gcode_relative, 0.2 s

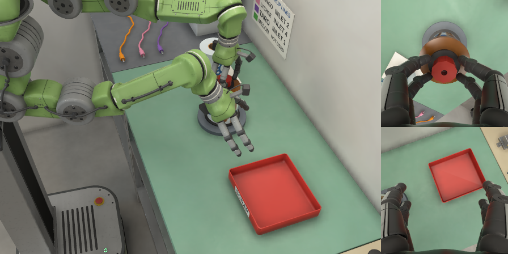R 607 -331 237, 53 -13 -83, -25 -97 0, 126, tips 18 -74 147, 18 74 147, -18 74 147, -18 -74 147. L 643 -68 180, 0 0 -100, -72 -69 0, 44, tips 18 30 147, 18 -30 147, -18 -30 146, -18 30 147. Base. Camera 271 -1090 1128, 17 66 -73, 97 -24 0

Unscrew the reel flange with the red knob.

T2 G91 G1 X-1.5 Y1.4 Z1.0 A0.0 B0.0 C0.0 S43.9
